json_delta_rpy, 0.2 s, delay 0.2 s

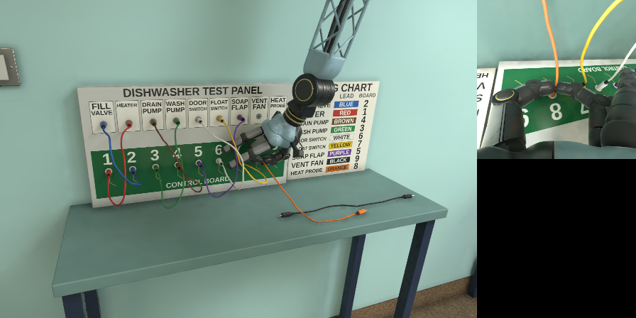R 779 -51 101, 53 10 -84, 20 95 24, 0, tips 0 -14 158, 30 116 164, 0 8 160, -30 114 165. Camera 118 626 450, 70 -62 -34, -66 -75 3

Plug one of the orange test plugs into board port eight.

{"arm": {"position": {"x": -2.3, "y": 0.8, "z": 1.0}, "thumb": {"thumb_x": 0.0, "thumb_y": -3.9, "thumb_z": 1.0}, "index": {"index_x": 0.0, "index_y": 2.5, "index_z": -2.3}, "middle": {"middle_x": 0.0, "middle_y": 5.5, "middle_z": 2.0}, "ring": {"ring_x": 0.0, "ring_y": 3.9, "ring_z": -2.2}}}
